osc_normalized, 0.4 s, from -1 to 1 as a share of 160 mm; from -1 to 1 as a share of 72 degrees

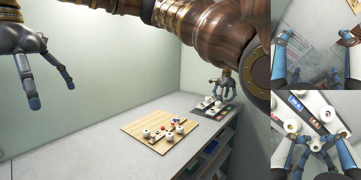R 448 -705 71, 0 0 -100, -1 -100 0, 51, tips 0 -36 179, 35 0 178, 0 35 178, -36 -1 179. L 578 453 390, 0 0 -100, 0 -100 0, 195, tips 0 110 179, 110 0 179, 0 -110 179, -110 0 179. Base. Camera 95 468 501, 74 -61 -30, -65 -76 -5

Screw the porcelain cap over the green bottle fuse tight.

[-0.002, -0.005, -0.002, -0.001, 0.000, 0.565, 0.46, 0.000, 0.000, 0.000, 0.000, 0.000, 0.000, 0.002, 0.006, 0.000, 0.000, 0.000, 0.000, -0.002, -0.002, 0.002, 0.000, 0.000, 0.000, -1.00, 0.000, 0.000, 0.000, 0.000, 0.000, 0.000, 0.000, 0.000, 0.000, 0.000, 0.000, 0.000, 0.000, 0.000, 0.000]
